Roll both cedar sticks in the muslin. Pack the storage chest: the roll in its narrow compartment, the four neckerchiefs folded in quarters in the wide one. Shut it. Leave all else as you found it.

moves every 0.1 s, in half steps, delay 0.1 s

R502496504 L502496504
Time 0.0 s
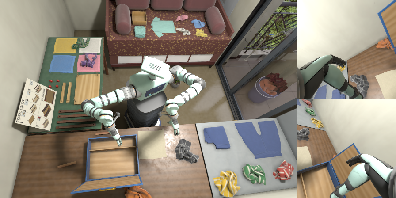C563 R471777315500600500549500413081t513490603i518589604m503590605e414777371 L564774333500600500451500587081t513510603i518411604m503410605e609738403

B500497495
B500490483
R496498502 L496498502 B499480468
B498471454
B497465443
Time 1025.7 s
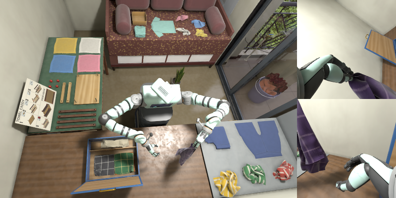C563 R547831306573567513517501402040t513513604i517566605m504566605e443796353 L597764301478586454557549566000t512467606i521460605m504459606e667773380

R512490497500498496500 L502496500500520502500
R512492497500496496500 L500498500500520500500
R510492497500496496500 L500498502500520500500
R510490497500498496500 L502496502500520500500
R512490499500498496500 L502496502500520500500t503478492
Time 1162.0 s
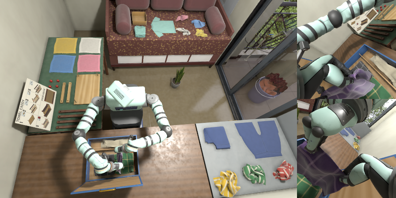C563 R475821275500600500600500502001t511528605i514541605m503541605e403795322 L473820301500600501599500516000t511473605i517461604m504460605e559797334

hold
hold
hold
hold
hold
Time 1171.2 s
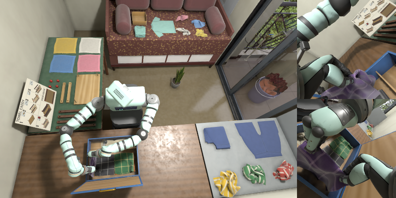C563 R420848270479598498598521502001t511528605i514541605m503541605e376805333 L418847297479598498596521516000t511473605i517461604m504460605e515816333

R492520502500500508500 L494520504500500508500
R504522502498500506500 L502522504500500506500
R510522503498500504500 L510524505
R516522505500500502500 L514524505498500504500
R518524505500500502500 L518524505e518518497
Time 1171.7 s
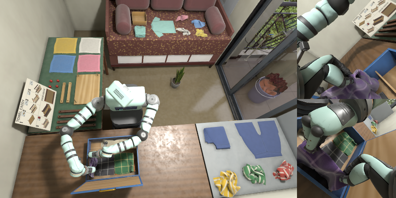C563 R419854270473596497596527502001t511528605i514541605m503541605e376808333 L417854297473596498595527516000t511473605i517461604m504460605e516823333

R520524505 L520524505500500502500e518516497
R520524505500500502500 L520524505
R520524505 L522524503
R520522505 L522522503
R522520503 L522522505
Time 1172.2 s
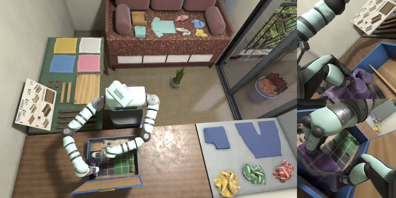C563 R425863271472596498596528502001t511528605i514541605m503541605e378812331 L422863297471596497595529515000t511473605i517461604m504460605e523829332

R524520503 L524520505
R526520505 L526520507
R524520505498500498500 L526520505500500498500
R524520505 L526518505
R524518505500500498500 L524518505
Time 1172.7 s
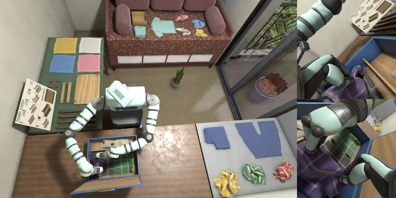C563 R430869271472596497596528502001t511528605i514541605m503541605e380815330 L428869298472596497595528516000t511473605i517461604m504460605e528832332

R526518505 L524520503502500498500
R524520505 L526520505
R524520505500500498500 L526518505500500498500
R526518505e517510491 L526520505
R526518505498500498500 L526518505500500498500
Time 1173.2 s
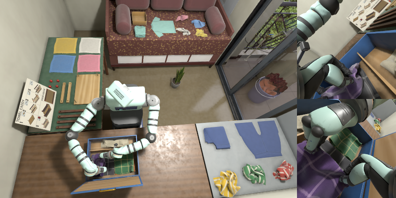C563 R437875272474596498596526502001t511528605i514541605m503541605e383818328 L434875298474596498595526516000t511473605i517461604m504460605e534836332

R526516503 L526516505500500498500
R526516505500500496500 L526518505500500496500
R528516506 L528516506
R528514506500500496500 L528514506500500498500
R528514506 L530514504500500496500
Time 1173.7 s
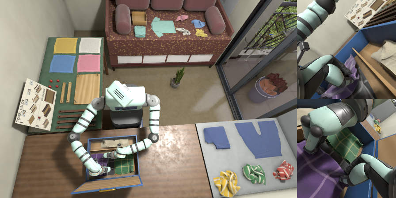C563 R444881272476597498597524502001t511528605i514541605m503541605e386821326 L442881299476597498596524516000t511473605i517461604m504460605e540839333

R528514504500500498500 L528514506
R526514503500500496500 L528514506500500498500e518504503
R524512505 L524512505500500498500
R520508505 L518510505500500498500
R514504505 L514506503500500498500
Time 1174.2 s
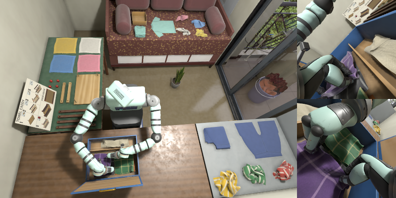C563 R451885273479598498598521502001t511528605i514541605m503541605e390825325 L448885300478598498596522516000t511473605i517461604m504460605e546840334

R508502502 L510502503
R504500502
L502496504
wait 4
L500496502
hold
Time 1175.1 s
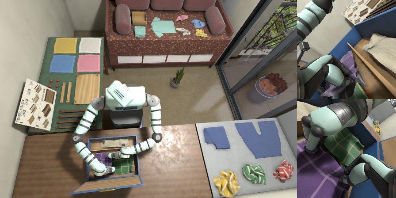C563 R453887273479598498598521502001t511528605i514541605m503541605e392826325 L450886300479598498596521516000t511473605i517461604m504460605e547841334

hold
hold
R504494502t503517494i502490496m500497498 Lt503483494i499508496m500504497
R506494502t502508497i503499499m500505500 L506496502t503492497i501497500m499495499
R506494504t501497499i502513501m500514500 L508494502t502502499i502487501m500487500
R508492504t501492500i501516500m501512500 L508492504t502507500i502483501m500484501
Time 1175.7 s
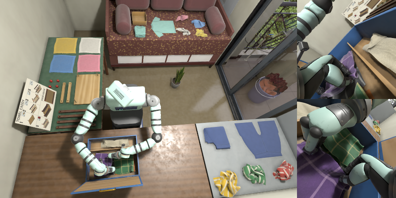C563 R453886273479598498598521502001t512528605i517542605m503542605e392826324 L450886300479598498596521516000t510472604i515460604m504458605e547841334

R510492503t500490500i500516499m500512500 L510492505t501510501i501483501m500486501
R510492503t500494501i500509500m500506501 L510492503t500506501i500491500m500493500
R512490505t500498500i500503500 L512490503i500497500
R512490505 L512490505
R514486505 L514486505
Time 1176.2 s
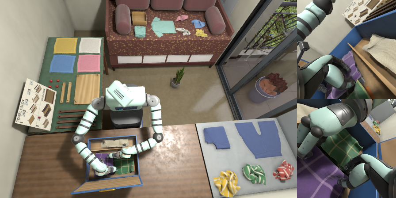C563 R456885273479598498598521502025t513520605i517559605m503558605e393825324 L453885300479598498596521516025t512480605i518442605m503442605e551840335

R514480505 L514482503
R514472503 L514472505
R512464503 L514462505
R510452505 L510454503
R506444504 L506444502
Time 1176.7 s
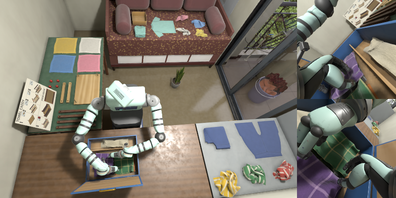C563 R459878274479598498598521502025t513521604i517558605m503558606e394821323 L456878300479598498596521516025t512480605i518442605m503442605e554835334

R504436502 L502436504
R502432502e504462498 L500432504
R500430502 L502430502
R500430502 L502432502
R500440502 L502440502
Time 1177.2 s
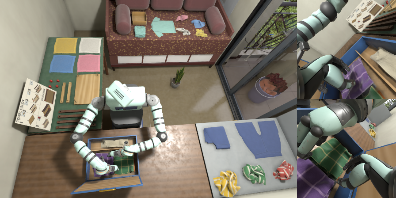C563 R459861274479598498598521502025t513521604i517558605m503558606e394811323 L457860300479598498596521516025t512480605i518442605m503442605e556824332

R502452504 L502452502
R502470502 L500472502
L500488502
hold
hold
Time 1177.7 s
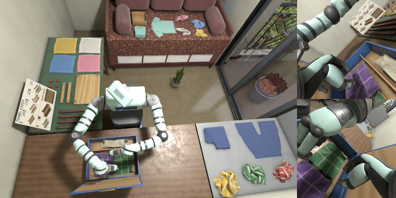C563 R459852274479598498598521502025t513521604i517558605m503558606e395808323 L457852300479598498596521516025t512480605i518442605m503442605e555820332

R496494506498506498500 L516490507500498498500
R490492507496512496500 L534482510500494498500
R486490507494518496500 L549472513500492498500
R481488509492522496500 L563466515502490498500e557470519
R479486509492524496500 L569464516502488498500
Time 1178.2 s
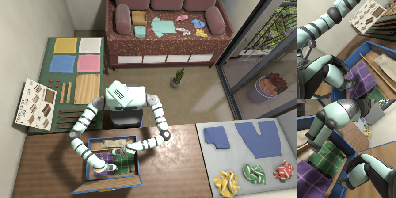C563 R457851274481598497598518491025t513521604i517558605m503558606e388806326 L465848302480598497596520521025t512480605i518442605m503442605e565815335

R477486509492524496500 L567464516500488496500
R478490507492524496500 L565468514502488496500
R478492507492526496500 L563472515502488498500
R476496507492528496500 L559480515502490498500
R474500507490528495500 L555486515502492496500
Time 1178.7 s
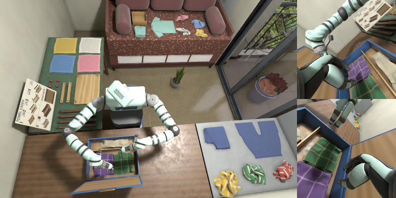C563 R451849276484599494594513469025t513521604i517558605m503558606e380804331 L481841305482598496593518531025t512480605i518442605m503442605e578809341

R474502507490530493500 L551490515502494496500
R474504505492530494500 L549492517502494498500
R472506504490530495500 L549494517500492498500
R474504507490530495500e479490521 L549494515500492498500
R474504507490530493500 L549492515502492498500
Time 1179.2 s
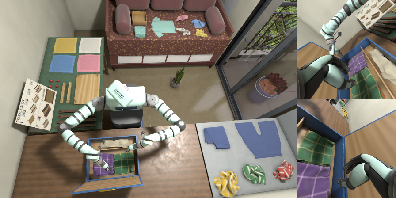C563 R444851276487598489582504442025t513521604i517558605m503558606e371803338 L496839309485599495591516538025t512480605i518442605m503442605e590806351

R474504505490530495500 L549492517502494498500
R474504505490528495500 L549494517500494498500
R474504505490528495500 L549494515500492498500
R474504507490530495500 L549492515502492498500
R474506507490530493500 L549492517502494498500
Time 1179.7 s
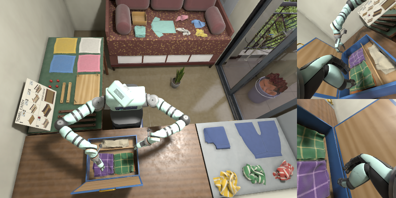C563 R435853277488598483560493420025t513521604i517558605m503558606e365802345 L511837313486599494588515546025t512480605i518442605m503442605e601804364

R472506504490530493500 L549494515500494498500
R472508504490530495500 L549494515500492496500
R472516504492530496500 L555498517502492496500
R470526504492530496500 L559500517502490498500
R468534504490530495500 L563504519502488498500
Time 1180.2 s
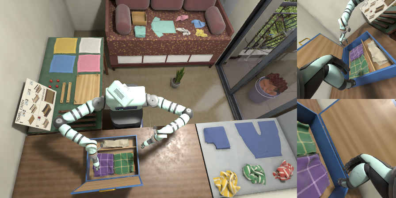C563 R428856278488597478537484408025t513521604i517558605m503558606e362804348 L524837317489599494585513551025t512480605i518442605m503442605e606801376

R466542504490530495500 L567506522502488496500
R464546504490530495500 L569506522500488496500
R466544504490530495500 L567506522500490496500
R470538502490526495500 L557506519502490498500
R476530503492520498500 L545504514502492498500
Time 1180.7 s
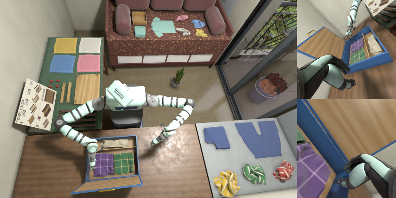C563 R419868278486595473508474404025t513521604i517558605m503558606e360810349 L543839322491599494579510560025t512480605i518442605m503442605e610796395

R484520503496514498500 L532502510500494498500
R490512501498508498500 L520500507
R494504502498504500500 L510498505
hold
hold
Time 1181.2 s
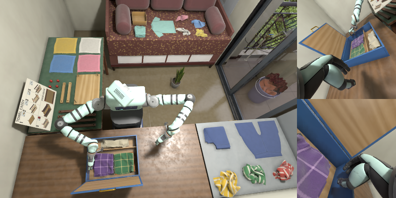C563 R414874278484594471496470405025t513521604i517558605m503558606e360814349 L551840324493600494576510564025t512480605i518442605m503442605e610793403

hold
hold
hold
R498496502 L498498502
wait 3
Rt503502500i500503501m500501500
Rt524513498i501516501m500510502
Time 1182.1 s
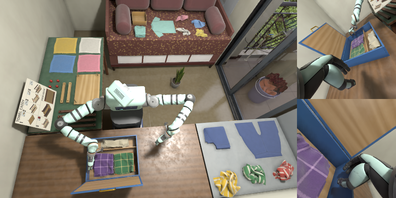C563 R414873278484594471496470405025t513521604i517559605m503558606e360814349 L550840324493600494576509564025t512480605i518442605m503442605e610793402

Rt540529488i503541493m500529503
Rt539544474i504550482m500554492
Rt517550464i504540479m500553484
Rt495541468i502523483m501539479
Rt490523482
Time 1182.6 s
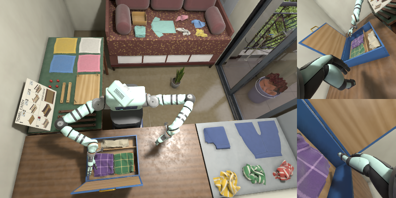C563 R414873278484594471496470405032t559570576i522612589m503616598e360814349 L550840324493600494576509564025t512480605i518442605m503442605e610793402

Rt494508495i499501500m500506494
Rt498495504i495481515m499484511
Rt494482510i492454524m499443516
Rt485471509i493434518m501418489
Rt474464500i498442506m502432465
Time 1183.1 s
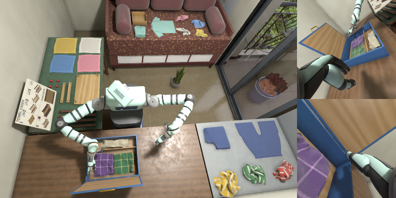C563 R414873278484594471496470405002t546574573i515589604m503588606e360814349 L550840324493600494576509564025t512480605i518442605m503442605e610793402

Rt476470495i501465498m503467462
Rt484480494
Rt491490496i500495499m500498493
Rt497497498m500500496
R500500502t499499499i500498499m500500497e504496494
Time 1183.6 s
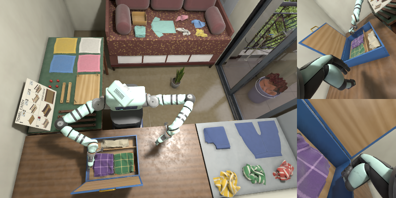C563 R414873278484594471496470405000t519538569i514542605m505536565e360814349 L550840324493600494576509564025t512480605i518442605m503442605e610793402

R498504502t499499499i500499500
R498508502
R500508502i500499500
R500508504i500499500
R498508504
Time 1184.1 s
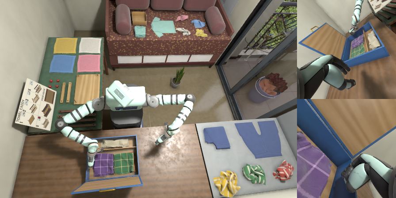C563 R414876278484594471496470405000t518537568i514540605m505536563e361814348 L550840324493600494576509564025t512480605i518442605m503442605e610793402

R498508502500500502500
R498508502
R498508504
R500508504
R500508502
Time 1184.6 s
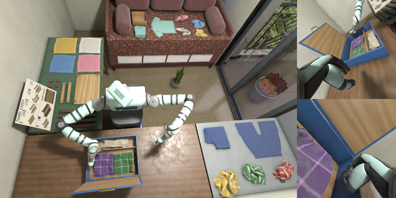C563 R414879279483594471496470405000t518537568i515540605m505536563e361816348 L550840324493600494576509564025t512480605i518442605m503442605e610793402

R500508502
R500508504
R500508504
R498508502500500502500
R498508502
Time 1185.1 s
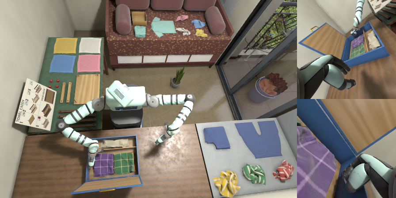C563 R414882279483594471496470405000t518537568i515540605m505536563e361818347 L550840324493600494576509564025t512480605i518442605m503442605e610793402

R500508502
R500508502
R498508504
R498508504
R500508502
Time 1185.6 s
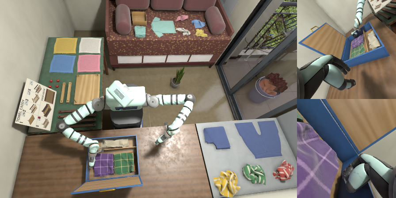C563 R413885279483594471497470405000t518537568i515540605m505536563e361820347 L550840324493600494576509564025t512480605i518442605m503442605e610793402

R500508502
R500508502
R500508502
R500508502
R500508502
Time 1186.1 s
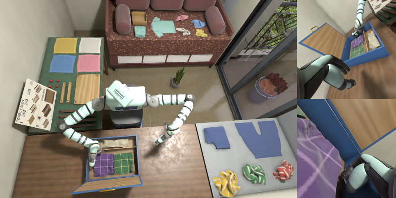C563 R414889279483594471497470405000t518537568i515540605m505536563e362822347 L550840324493600494576509564025t512480605i518442605m503442605e610793402

R500508502
R500506502
R500504500
hold
R500498502
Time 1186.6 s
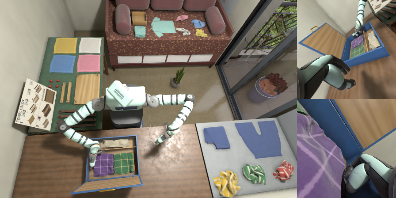C563 R414891279483594471496470405000t518537568i515540605m505536563e362823346 L550840324493600494576509564025t512480605i518442605m503442605e610793402

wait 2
R500500502
R500502502
R500502500
R500502500
hold
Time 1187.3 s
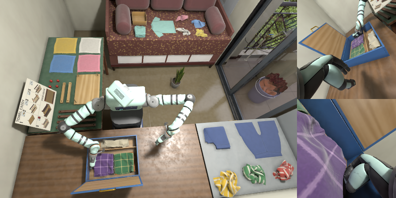C563 R414892279483594471497470405000t518537568i515540604m505536563e362824346 L550840324493600494576509564025t512480605i518442605m503442605e610793402

hold
hold
R500500498498500500500
R500500496i500501500
R500498492496500500500
R503498488494498500500
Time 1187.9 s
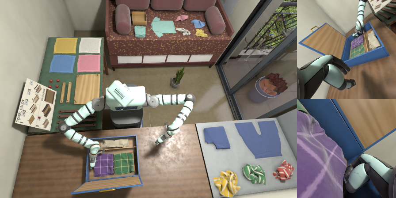C563 R414892278483594470497469405000t518537568i515538604m505536563e363825346 L551840324493600494576509564025t512480605i518442605m503442605e610793402

R503500486494498500500
R503500486494500500500
R501498486494500502500
R501498484494498502500
R503500484494498500500
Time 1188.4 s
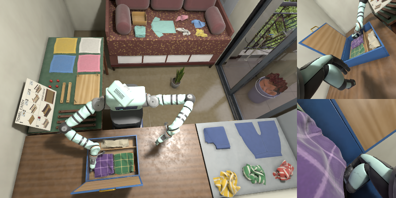C563 R415892274482592465498464407000t518537568i515538604m505536563e364826345 L551840324493600494576509564025t512480605i518442605m503442605e610793402

R503500486494500500500i499504501
R501500486494500500500
R501500486494500500500
R501498488494500500500i499504501
R501498490496498502500i499505501
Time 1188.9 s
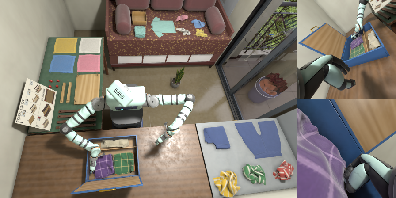C563 R415892269483590460498459409000t518537568i515538604m505536563e366829343 L551840324493600494576509564025t512480605i518442605m503442605e610793402

R500500492496498502500
R500498496i499505502
R500498500i499505502
hold
hold
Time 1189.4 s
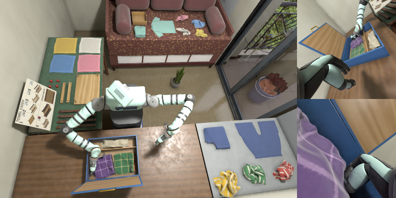C563 R416892268482589458499457410000t518537568i514542605m505536563e366829343 L550840324493600494576509564025t512480605i518442605m503442605e610793402

hold
R502498500i500501500
R504498498
R508498496i500501500
R510500495i500501500
R510500495
R510500495
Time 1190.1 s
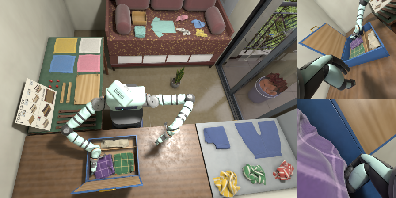C563 R417892267482589458499457410000t518537568i514540605m505536563e367830342 L550840324493600494576509564025t512480605i518442605m503442605e610793402

R508500494
R508500496
hold
hold
Ri499503500
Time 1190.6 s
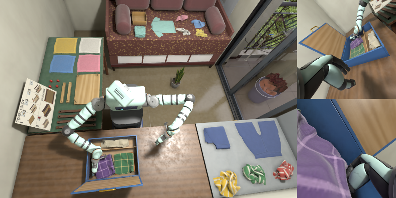C563 R419892265482589458499457410000t518537568i515540604m505536563e369831340 L550840324493600494576509564025t512480605i518442605m503442605e610793402

hold
Ri499503500
R498494500i499504500
R494488502i499504500
R490480503
R486472505i500501500
R486468507
R492468508i500501500
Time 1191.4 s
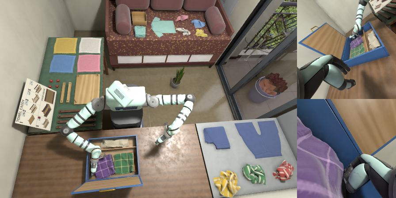C563 R417889266482589458499457410000t518537568i515540604m505536563e367828342 L550840324493600494576509564025t512480605i518442605m503442605e610793403

R496466506i500501500
R498466506i500501500
R496464506i500501500
R498464506i500501500e496476502
R496464504502498498500i499502501
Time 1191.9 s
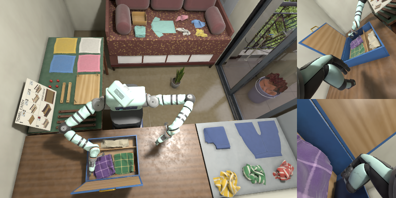C563 R416880267483589458499457410000t518537568i515538604m505536563e364823344 L550840324493600494576509564025t512480605i518442605m503442605e610793402

R494466504504496496500
R492466504504496494500i500501501
R490464501504494494500i500501500
R490464501504494494500i500501500
R492464504504494492500
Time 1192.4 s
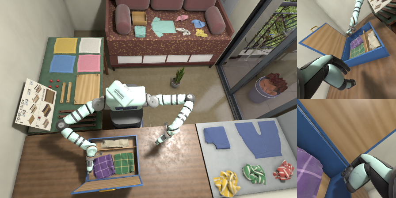C563 R414871267487591460501460408000t518537568i515539604m505536563e361816347 L550840324493600494576509564025t512480605i518442605m503442605e610793402

R492464504506494492500i500499500
R490466501506494494500
R490466501504492494500i500499500
R490464501504492494500i500501500
R492464502504494494500
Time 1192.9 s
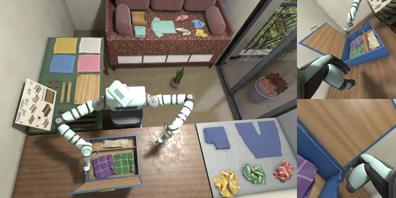C563 R412861268496593465505465407000t518537568i515539604m505536563e357808353 L550840324493600494576509564025t512480605i518442605m503442605e610793402

R492466504504494494500
R492470504504494494500
R494476502504496494500
R496482502i500501501
R498488502502498498500
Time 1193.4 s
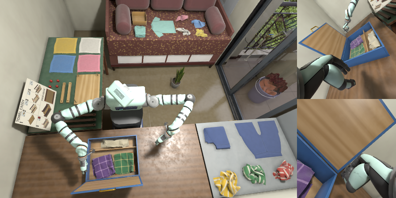C563 R410854268502595468508468405000t518537568i515538604m505536563e356804357 L550840324493600494576509564025t512480605i518442605m503442605e610793402

R498492502
Ri499501500
hold
hold
R500496502 L500496502
R500488502e502492498 L500488502e500494494
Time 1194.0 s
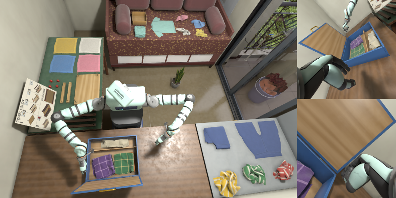C563 R410853268503595469509469405000t518537568i515540604m505536563e356803357 L550840324493600494576509564025t512480605i518442605m503442605e610793402

R500476504e502488500 L500478504e500486496
R500468504e502484500 L500470506e502480496
R500464504498500500500e504480500 L500466506e502476496
R500456504e504472502 L502458502e502470496
R500452504e504470502 L500452502498500498500e500468496
